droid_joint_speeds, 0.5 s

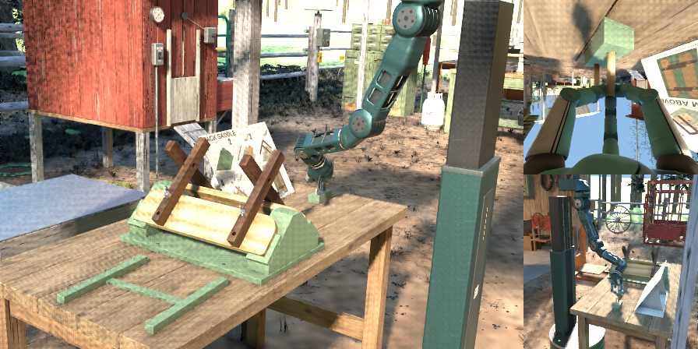R joints 12 17 55 -47 -84 18, 479 -261 76, 41 -74 -53, 88 19 42, 2, tips 0 -11 150, 8 5 149, -7 4 149. Torso joints 799. Base. Camera -481 1747 641, 50 -83 -25, -85 -52 4

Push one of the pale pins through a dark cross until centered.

[0.00, -0.04, 0.15, 0.01, -0.08, -0.08, 0.91, 0.000, -0.008, 0.004, 0.010, 0.005, 0.004, -0.011, 0.008, 0.006, 0.000, 0.000, 0.000, 0.000]
